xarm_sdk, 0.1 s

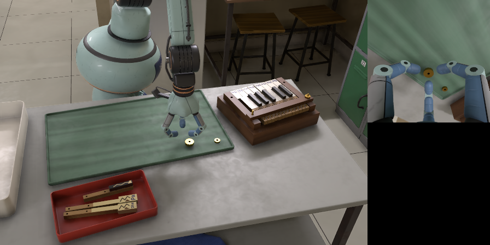R 168 -486 44, 0 0 -100, 82 57 0, 36, tips 0 -27 132, 23 13 133, -23 13 133. Base. Camera 192 -1398 818, -2 78 -63, 100 4 1
arm.set_servo_cartesian([167.6, -485.7, 44.3, 180.0, 0.3, 125.0])
arm.set_gripper_position(218)
arm.move_thumb(0.0, -26.6, 132.4)
arm.move_index(22.5, 12.8, 132.6)
arm.move_middle(-22.5, 13.0, 132.7)
base.move(0.0, 0.0, 0.0)

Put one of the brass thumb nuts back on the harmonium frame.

arm.set_servo_cartesian([179.8, -491.6, 33.3, 180.0, 0.3, 125.0])
arm.move_thumb(0.0, -26.5, 132.4)
arm.move_index(22.6, 12.9, 132.6)
arm.move_middle(-22.6, 13.1, 132.6)
base.move(0.0, 0.2, 0.0)
